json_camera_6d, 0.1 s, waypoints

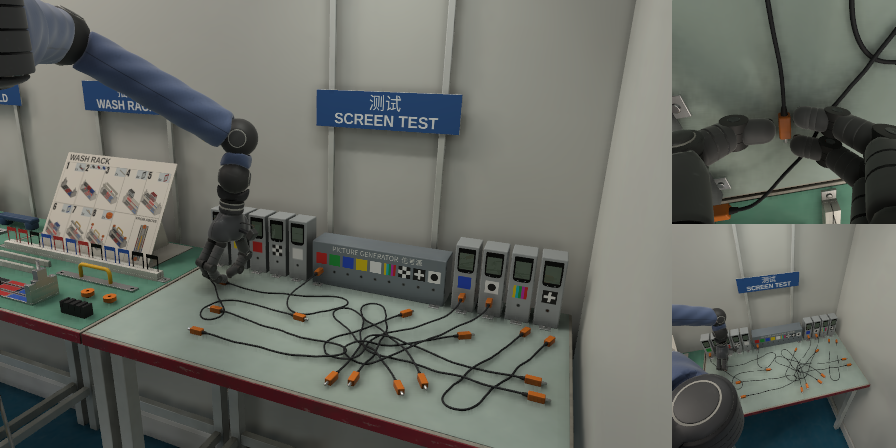R -283 137 1307, -16 94 30, -59 16 -80, 14, tips 0 -19 158, 15 17 160, -15 17 160. Base. Camera 543, 2 -95 -30
{"arm": {"position": [-0.283, 0.137, 1.307], "rotation": [0.796, 0.300, -0.526, -0.585, 0.158, -0.795], "gripper": 0.014, "thumb": [0.000, -0.019, 0.158], "index": [0.015, 0.017, 0.160], "middle": [-0.015, 0.017, 0.160]}, "base": [0.000, 0.000, 0.000]}

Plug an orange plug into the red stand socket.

{"arm": {"position": [-0.283, 0.148, 1.310], "rotation": [0.845, 0.281, -0.456, -0.513, 0.184, -0.838], "gripper": 0.007, "thumb": [0.000, -0.016, 0.158], "index": [0.015, 0.012, 0.160], "middle": [-0.015, 0.012, 0.160]}, "base": [0.000, 0.000, 0.000]}
